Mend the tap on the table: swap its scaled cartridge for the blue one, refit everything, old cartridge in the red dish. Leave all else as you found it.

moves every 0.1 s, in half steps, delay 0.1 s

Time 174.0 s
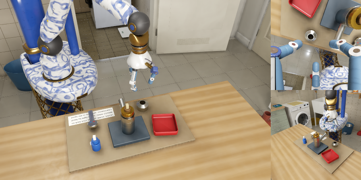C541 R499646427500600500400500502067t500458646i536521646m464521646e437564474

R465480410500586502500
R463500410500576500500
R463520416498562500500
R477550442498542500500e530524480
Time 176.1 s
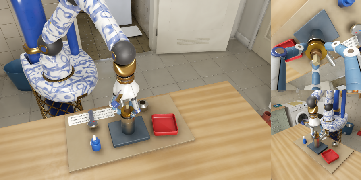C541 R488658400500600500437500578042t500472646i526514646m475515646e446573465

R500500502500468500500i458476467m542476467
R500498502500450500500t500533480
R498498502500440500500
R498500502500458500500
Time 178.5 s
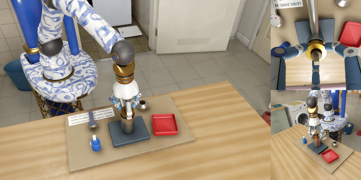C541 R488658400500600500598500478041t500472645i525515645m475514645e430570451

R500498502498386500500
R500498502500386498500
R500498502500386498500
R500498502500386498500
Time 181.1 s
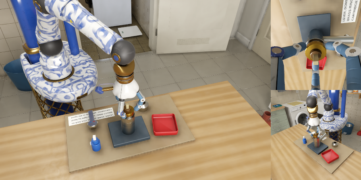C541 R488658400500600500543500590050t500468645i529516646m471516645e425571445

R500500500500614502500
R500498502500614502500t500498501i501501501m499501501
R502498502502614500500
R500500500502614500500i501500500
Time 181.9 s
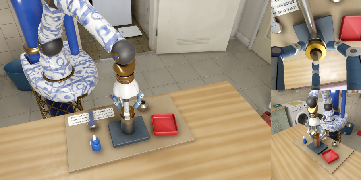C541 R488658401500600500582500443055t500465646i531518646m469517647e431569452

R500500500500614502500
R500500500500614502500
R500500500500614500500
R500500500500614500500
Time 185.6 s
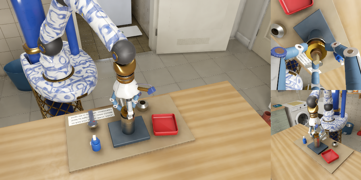C541 R488658400500600500436500423041t500472645i525515646m474513646e438570459

R500500500500388500500i466478477m537482476
R500500500500386498500
R500500500500386498500
R500500500500386498500
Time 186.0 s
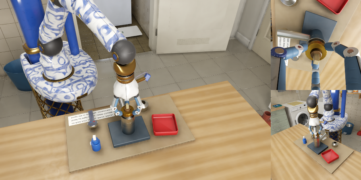C541 R488657400500600500516500401041t500472645i525515646m475514646e435569456

R500500500500386498500
R500500500500386500500
R500500500500386500500
R500500500500386498500
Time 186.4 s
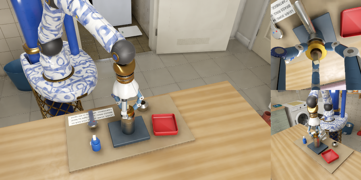C541 R488657400499600500586500448041t500472645i525515646m475514646e432569452

R500500500500386498500
R500500502500386500500
R500500502500386500500
R500500502500386498500
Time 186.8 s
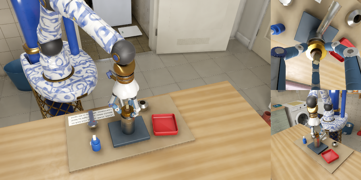C541 R488657400500600500595500532041t500472645i525515646m475514646e429570449

R498500502500386498500
R498500502498386498500
R498500502498386498500
R498500502500386500500
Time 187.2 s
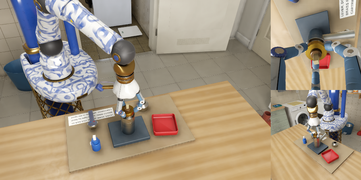C541 R489657400500600500537500593041t500472645i525515646m475514646e425571445

R498500502500386500500
R498500500500386498500
R496500500498386498500
R496500500498394498500
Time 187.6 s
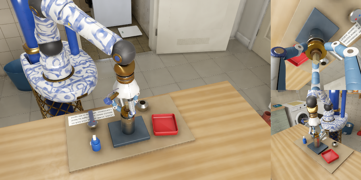C541 R489658400500600500453500588041t500472645i525514646m475514646e422572441

R496500500500434498500
hold
R498500500500498500500m537483475
hold
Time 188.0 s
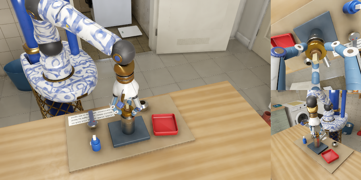C541 R489658400500600500422500563041t500471645i525514645m475514646e420573438

Rt500521491i473484485m530486484
R496500500500500500500t500507497i490494496m511495496
Rt500499500i500501500m499500500
Rt500499500i501501500
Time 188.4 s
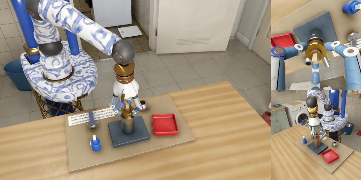C541 R489657401500600500422500562043t500470645i526514646m474513646e420573438

R498500500500510500500t500499500i501501500m499501500
R500500500502550500500t500499500i502501500m499501500
R500500500502592502500t500499500i502501500m499502500
R500500500500610502500i502501500m499501500
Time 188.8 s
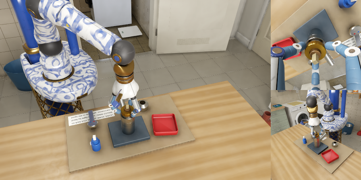C541 R489658400500600500440500580049t500467646i528516646m472515646e421573439

R500500500500614502500i501501500
R500500500502614502500m499501500
R500498500502614502500
R500498500500614502500i501500500m498501500
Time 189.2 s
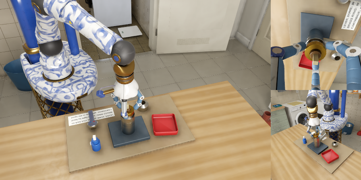C541 R488658400500600500522500597051t500467646i529517646m471516646e424571443

R500500500500612502500t500499500i501501500
R500500500500612502500t500498501m499501500
R500500500502614502500i501501501
R500500500502614500500t500498501
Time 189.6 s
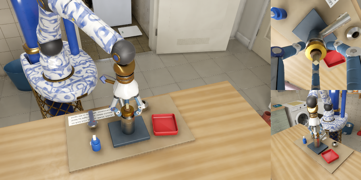C541 R488657400500600500589500546054t500465646i530517646m469517646e427570447

R500500500500614502500t500499500
R500498500500614502500
R502500500500614502500
R500500500502614500500
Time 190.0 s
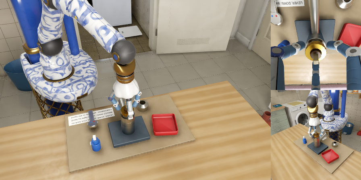C541 R488657400500600500593500462055t500464646i531518647m469517646e430570451

R500500500502612500500
R498500500500612502500
R500500500500614502500
R500500500502614500500
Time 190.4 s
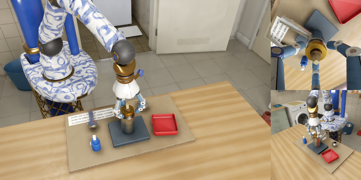C541 R488657400500600500532500405055t500464646i531518647m469517647e434569454

R500498498502614500500
R500500500500614502500
R500500502500614502500
R500500500500614500500
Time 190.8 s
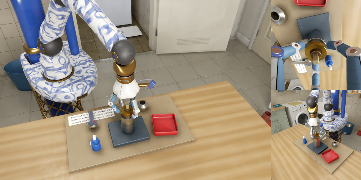C541 R489657400500600500448500415055t500464646i531518647m469518647e437570457

R500498498500612500500
R500498500502612502500
R500500500502614502500
R500500500500614500500
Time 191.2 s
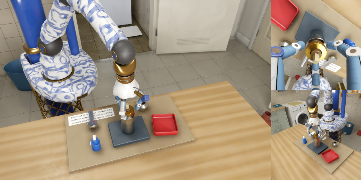C541 R489657400500600501401500484055t500464646i531518647m469518647e440570460

R500500500500614500500
R500500502500614502500
R500500500500606502500
R500500500500566500500
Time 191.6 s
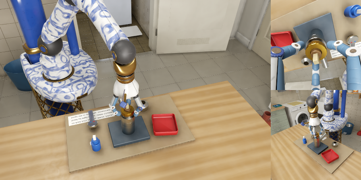C541 R489657400500600500423500564055t500464646i531518647m469518647e444572464

hold
hold
hold
Rt500505500i495497500m505498500
Rt500511500i490494500m510495500
